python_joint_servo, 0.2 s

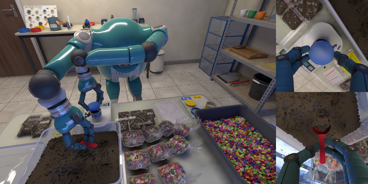R joints 92 52 -24 72 71 -101 -114, 666 -237 147, 13 25 -96, -80 60 5, 8, tips 0 -13 144, 12 13 147, -12 13 146. L joints 128 2 -73 66 -96 95 42, 428 -216 126, 7 5 -100, 66 -75 0, 53, tips 0 35 146, 12 -35 147, -12 -35 147. Torso joints 268. Base. Camera 1019 -131 576, -80 19 -56, 24 97 -1
right.servo_j([1.605, 0.915, -0.415, 1.265, 1.236, -1.767, -1.986])
right.gripper.move(0.008)
right.move_thumb(0.000, -0.013, 0.144)
right.move_index(0.012, 0.013, 0.147)
right.move_middle(-0.012, 0.013, 0.146)
left.servo_j([2.243, 0.038, -1.272, 1.150, -1.673, 1.663, 0.740])
left.gripper.move(0.053)
left.move_thumb(0.000, 0.035, 0.146)
left.move_index(0.012, -0.035, 0.147)
left.move_middle(-0.012, -0.035, 0.147)
torso.move(0.268)
base.move(0.000, 0.000, 0.000)

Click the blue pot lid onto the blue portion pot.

right.servo_j([1.605, 0.915, -0.416, 1.266, 1.235, -1.767, -1.986])
right.gripper.move(0.000)
right.move_thumb(0.000, 0.010, 0.132)
right.move_index(0.012, -0.005, 0.138)
right.move_middle(-0.012, -0.008, 0.136)
left.servo_j([2.258, -0.003, -1.312, 1.126, -1.703, 1.675, 0.759])
left.gripper.move(0.038)
left.move_thumb(0.000, 0.021, 0.143)
left.move_index(0.012, -0.025, 0.145)
left.move_middle(-0.012, -0.024, 0.145)
